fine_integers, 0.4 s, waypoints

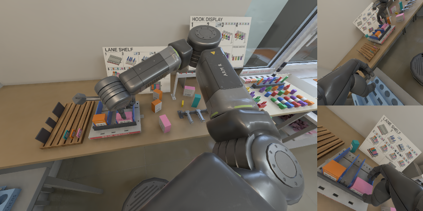R 419 -110 126, 0 1 -100, 89 -45 -1, 47, tips 15 16 125, 24 78 125, 7 78 126, -10 39 65, -22 40 58. L 305 400 207, 0 -1 -100, -70 71 0, 16, tips 14 -31 124, 24 -62 125, 6 -62 125, -10 -40 66, -22 -39 60. Base. Head -36 45. Camera 86 -45 509, 53 -42 -74, -58 -81 4
41941,-10969,12606,-26675,-16329,-71,4682,1459,1590,12468,2357,7756,12548,677,7787,12555,-984,3916,6450,-2156,3963,5816,30493,40049,20674,11894,-29030,85,1578,1450,-3149,12382,2391,-6235,12502,602,-6220,12496,-966,-4000,6574,-2152,-3881,5960,0,0,0,-6244,7811

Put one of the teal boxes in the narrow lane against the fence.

37887,-26279,15194,-28943,-11796,-68,5149,1463,1338,12466,2331,7986,12548,674,8008,12551,-983,4012,6502,-2155,3906,5948,30440,39973,20721,11901,-29047,73,1611,1454,-3155,12382,2394,-6237,12500,604,-6207,12463,-974,-3997,6504,-2135,-3883,5968,11,7,4,-6236,7805
